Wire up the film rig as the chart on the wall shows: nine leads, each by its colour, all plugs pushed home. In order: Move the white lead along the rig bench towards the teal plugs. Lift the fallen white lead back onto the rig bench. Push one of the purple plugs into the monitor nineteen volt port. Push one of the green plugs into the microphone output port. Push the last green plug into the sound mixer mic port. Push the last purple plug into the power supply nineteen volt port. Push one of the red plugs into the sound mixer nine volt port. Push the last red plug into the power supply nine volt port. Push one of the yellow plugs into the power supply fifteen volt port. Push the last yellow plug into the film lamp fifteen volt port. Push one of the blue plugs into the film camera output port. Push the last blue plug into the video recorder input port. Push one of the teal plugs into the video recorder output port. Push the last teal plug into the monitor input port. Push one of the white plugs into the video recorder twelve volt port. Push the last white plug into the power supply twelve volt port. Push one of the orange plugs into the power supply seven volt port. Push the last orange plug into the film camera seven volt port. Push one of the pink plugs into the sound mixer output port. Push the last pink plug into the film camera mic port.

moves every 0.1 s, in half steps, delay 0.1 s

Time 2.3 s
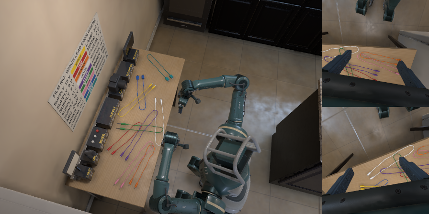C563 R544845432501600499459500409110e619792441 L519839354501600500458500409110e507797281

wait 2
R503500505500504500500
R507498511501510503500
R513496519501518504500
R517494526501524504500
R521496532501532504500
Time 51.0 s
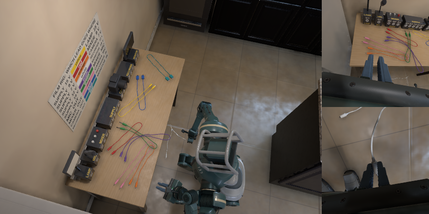C563 R579999440500600500525500597011e593915464 L504846308429562534543500590011e551841221

R500458500e500458500 L500458500e500458500
R500462500e501460498 L500460500e500460500
R500460500e500460500 L500460500e500460500
R500460500e500460500 L500460500e500460500
R500460500e500460500 L500460500e500460500
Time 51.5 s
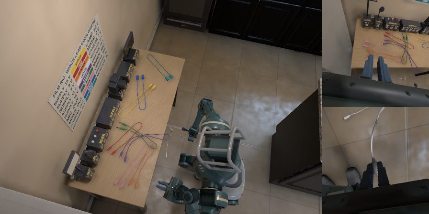C563 R579999440500600500525500597011e594904464 L504836308429562534543500590011e551830221

R500460500e500460500 L500460500e501460498
R500462500e499462497 L500464500e501460498
R500468500e496466492 L500470500e501462496
R500478500e496474492 L500478500e501472496
R498488499 L500488500e503484499
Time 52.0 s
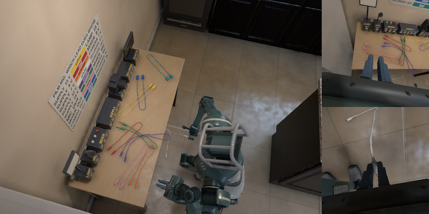C563 R579999440500600500525500597011e593894463 L504826308429562534543500590011e551820220

Le500496500
hold
R502498501
L500498500
hold
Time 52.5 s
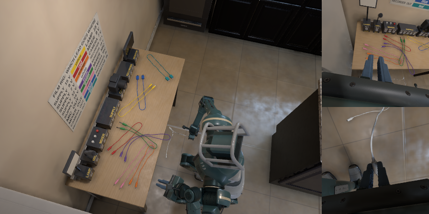C563 R579999440500600500525500597011e593892463 L504825308429562534543500590011e551818220

hold
hold
hold
hold
hold
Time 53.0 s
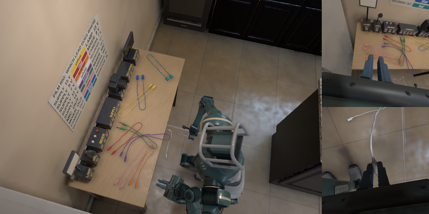C563 R579999440500600500525500597011e593892463 L504825308429562534543500590011e551818220

hold
hold
hold
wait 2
B500499500
B499496499
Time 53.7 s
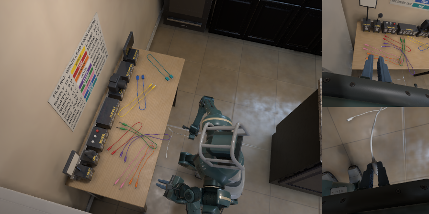C563 R579999440500600500525500597011e593892463 L504825308429562534543500590011e551818220

B499492498
B498488498
B498484498
B497480497
B497477496
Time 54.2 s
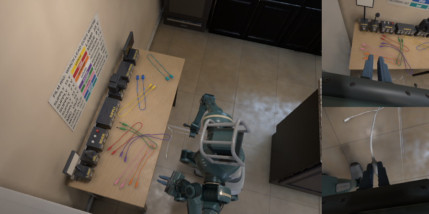C563 R581999446500600500526500597011e595892468 L505825314430562535544500590011e552818225

B496474495
B496471494
B495468494
B495466494
B495464494
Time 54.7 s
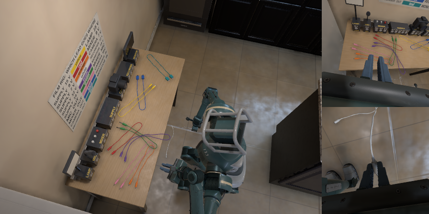C563 R588999461500600500528500596011e602892481 L509825331430562536546500589011e554818240

B495462493
B495461493
B494461493
B494461493
B494461493
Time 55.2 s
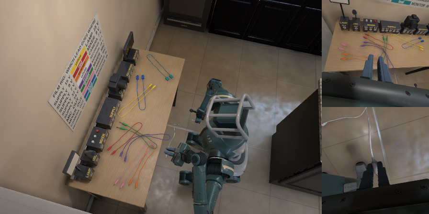C563 R596999479500600500530500595011e611892501 L514825351431562537548500588011e557818260

B495461493
B495462493
B495464494
B495466494
B495467494
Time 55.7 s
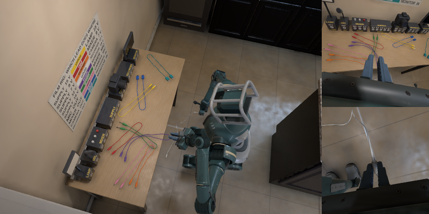C563 R606999500500600500532500595011e621892520 L521825374432562539550500587011e561818281

B495470494
B496473495
B497476496
B497479497
B497483497
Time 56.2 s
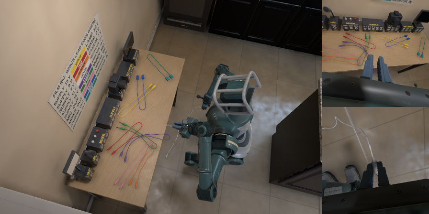C563 R613999514500600500534500594011e629892534 L526825390433562540552500586011e565818297

B498487497
B499491498
B500494499
hold
hold
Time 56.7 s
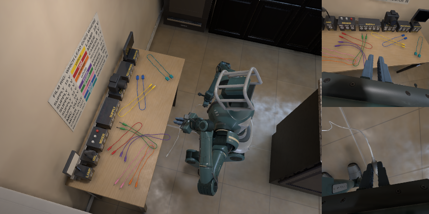C563 R616999520500600500535500594011e632892540 L528825396433562541552500585011e566818303

hold
hold
hold
R487480502499500502500 L485512493499502497500
R472460503499498504500 L471524484496504494500
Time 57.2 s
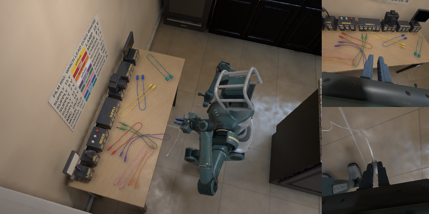C563 R616999519500600500535500594011e632892540 L528825396433562541552500585011e566818303

R462446507500496506500 L464530480496506494500
R456440507499496508500 L466528483496506494500
R451432509499498508500 L466528483496506494500
R447426508497496510500 L464528482496506494500
R441418508497496510500 L464528480496506494500
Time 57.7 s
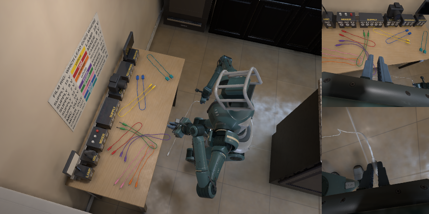C563 R605999521494600499532503595011e633882547 L519832391439567542557500582011e566825301

R436412509499496510500 L464526480496506494500
R434408510498496512500 L466528483496506494500
R434406510498494512500 L466528483494506492500
R434404510499494510500 L466528483494504492500
R439402507499492510500 L466528483496504494500
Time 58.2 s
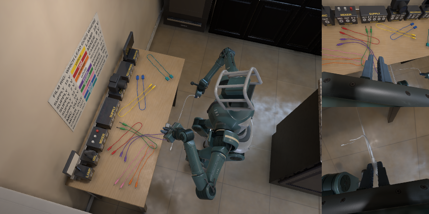C563 R588977523484599497527507596011e636867553 L509840386446573542561500579011e566830299

R446398505501488511500 L466528481496506494500
R453394502501484509500 L468524481497506495500
R463392498504480508500 L480514489
R467390498504476506500 L493506496498500499500
R472390497506474506500 L500500500
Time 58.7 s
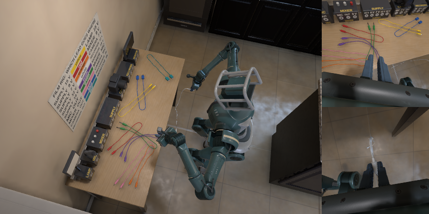C563 R576952524477597496515508599011e640853555 L502846382451576542564499576011e566832299

R472390495506474506500
R473388493506474506500
R472388495504474506500
R472388495505474504500
R472390495507474504500e511494497
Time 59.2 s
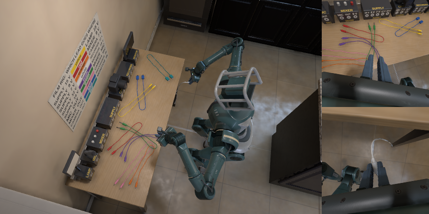C563 R567920523473596495488502599011e647842554 L502846382451576541564500577011e565832299

R473390493506474506500e506502500
R475388494508474509500
R475388494511472510500
R479392493513470513500
R482402492516470516500 L500500500
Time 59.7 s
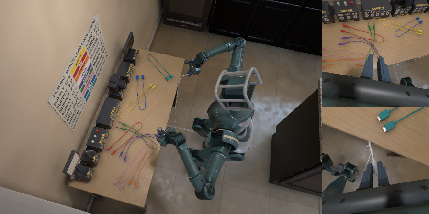C563 R561893521468595495467493594011e648841554 L502846382451576541564500577011e565832299

R486410491517472518500
R490416491519474519500
R490418491518474521500
R491420489518472521500
R491420489518472521500
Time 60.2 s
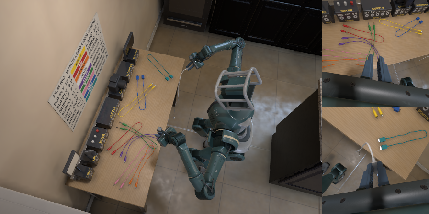C563 R558866519452588500445470578011e646841554 L502846382451576541564500577011e565832299

R491418489519472519500
R491418489519472519500
R491418489518474521500
R491418489518474521500
R491418489518472521500
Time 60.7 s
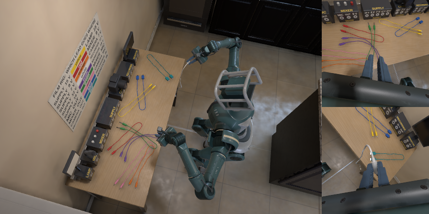C563 R556847516438578500436449558011e641842556 L502846382451576541564500577011e565832299

R491418489518472521500e463496503
R492412487518474521500e454492504
R490406484518476523500e446488504
R489396482517480526500e439482501
R489388482513486530500e430474496
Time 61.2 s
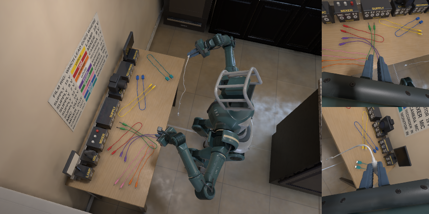C563 R553824513424565495437429531011e629840557 L502846382451576541564500577011e565832299

R488382479511492531500e425462490
R488380479510496533500e433456487
R490380478508498534500e443450481
R490380478506498533500
R490380480506498533500
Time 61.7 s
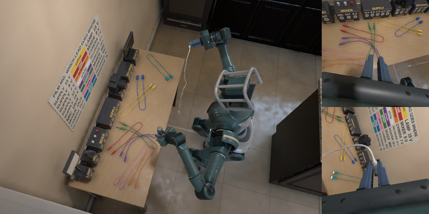C563 R550790507408539495460410518011e611830554 L502846382451576541564500577011e565832299

R490380480508500534500
R490378478508500534500
R491378476508498534500
R492378479508498534500
R494380479507498536500
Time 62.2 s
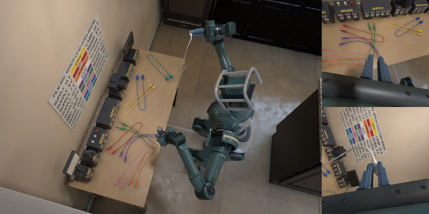C563 R547757501401511495489401511011e600815546 L502846382451576541564500577011e565832299

R494378479505498535500
R493378477506498533500
R489380475508498534500
R480386470508500534500
R459408459505500531500
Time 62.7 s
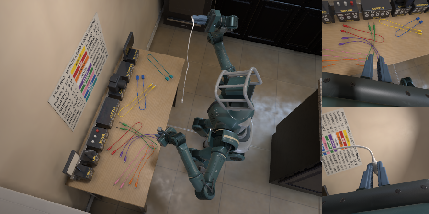C563 R545725495402481493519402505011e595803536 L502846382450576541564500577011e565832299

R436434443503498524500
R417466437501498515500
R415490439501500509500
R443504462
R479504487
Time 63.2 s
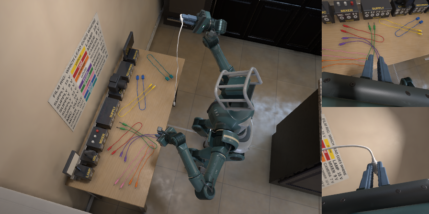C563 R529713481406467492533406503011e586796523 L502846382451576541564500577011e565832299

hold
hold
R498500499
hold
R493500496
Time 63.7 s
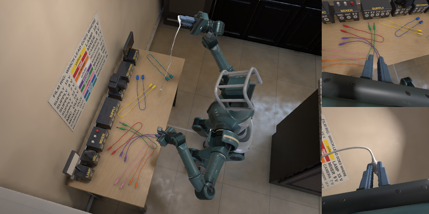C563 R527714480406466492534406503011e584797522 L502846382451576541564500577011e565832299

R463502473499500502500
R428506449499500504500
R411508437499500504500
R416506441501500504500
R426506449501500504500
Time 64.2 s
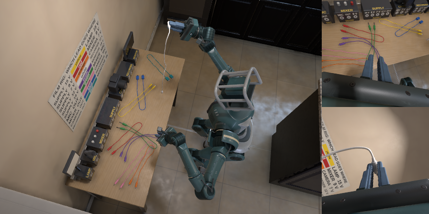C563 R512715469407464492535407503011e578796515 L502846382451576541564500577011e565832299

R433506453
R442504458499500504500
R451502463
R457502469
R464502474499500502500
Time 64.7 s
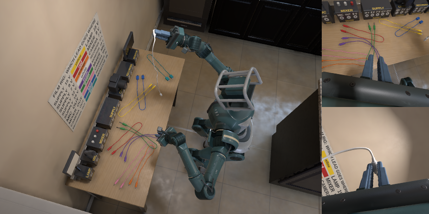C563 R496716458408462493538408503011e572796502 L502846382451576541564500577011e565832299

R473502479
R480502485
R490500492
hold
hold
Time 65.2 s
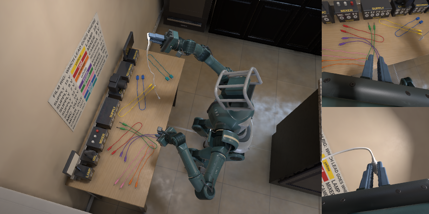C563 R490717454408461493539408503011e570796496 L502846382451576541564500577011e565832299

hold
hold
hold
R499498502
hold
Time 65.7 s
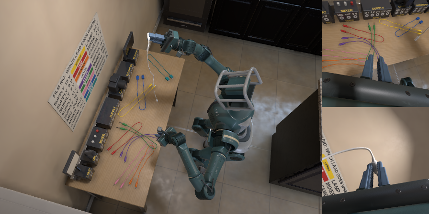C563 R491717454408461493539408503011e570796496 L502846382451576541564500577011e565832299

hold
hold
hold
hold
hold
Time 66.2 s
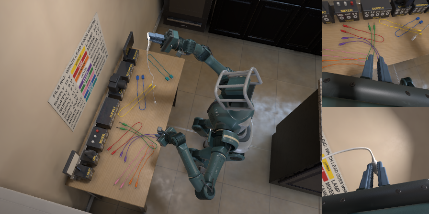C563 R490716454408461493539408503011e570795496 L502846382451576541564500577011e565832299

hold
hold
hold
hold
hold
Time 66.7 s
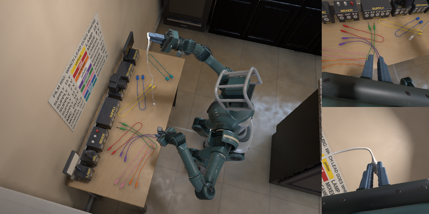C563 R490716454408461493539408503011e570796496 L502846382451576541564500577011e565832299

hold
hold
hold
hold
hold
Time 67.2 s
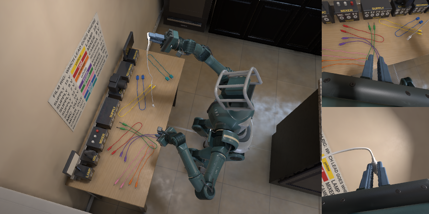C563 R490716454408461493539408503011e570796496 L502846382451576541564500577011e565832299

hold
hold
hold
hold
hold
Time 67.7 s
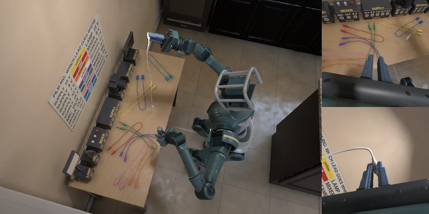C563 R490716454408461493539408503011e570796496 L502846382451576541564500577011e565832299

hold
hold
hold
hold
hold
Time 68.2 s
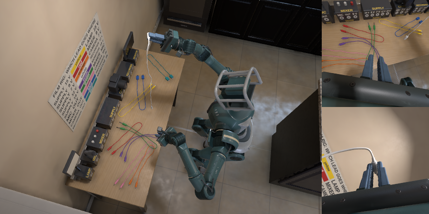C563 R490716454408461493539408503011e570796496 L502846382451576541564500577011e565832299

hold
hold
hold
hold
hold
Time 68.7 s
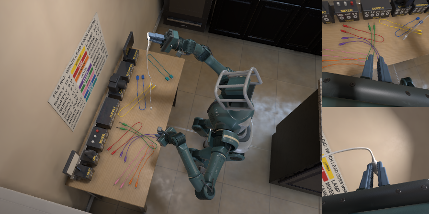C563 R490716454408461493539408503011e570796496 L502846382451576541564500577011e565832299

hold
hold
hold
hold
hold
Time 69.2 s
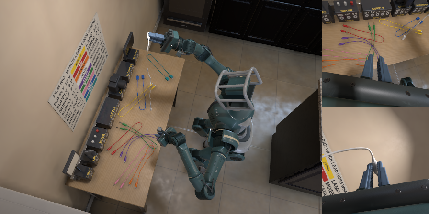C563 R490716454408461493539408503011e570796496 L502846382451576541564500577011e565832299

hold
hold
hold
hold
hold
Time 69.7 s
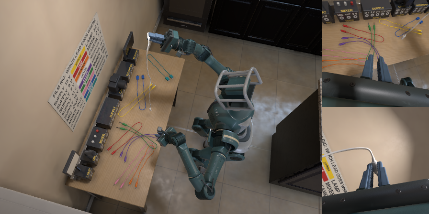C563 R490716454408461493539408503011e570796496 L502846382451576541564500577011e565832299

hold
hold
hold
hold
hold
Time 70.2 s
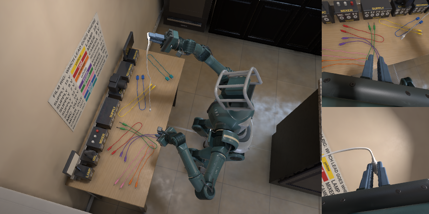C563 R490716454408461493539408503011e570796496 L502846382451576541564500577011e565832299

hold
hold
hold
hold
hold
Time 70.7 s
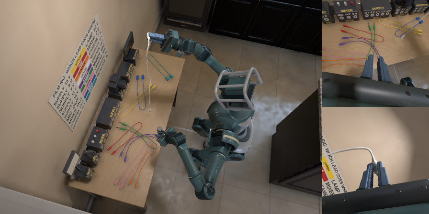C563 R490716454408461493539408503011e570796496 L502846382451576541564500577011e565832299

hold
hold
hold
hold
R497518503501500498500
R494536504500502494500
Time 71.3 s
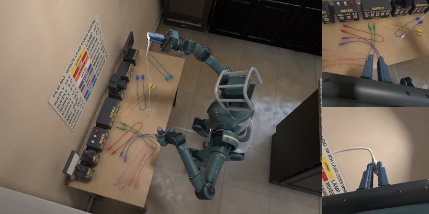C563 R490716454408461493539408503011e570796496 L502846382451576541564500577011e565832299

R491554510501504490500
R491566510500504487500
R488580517501504484500
R490588524500506481500
R495588536499508479500e492536537
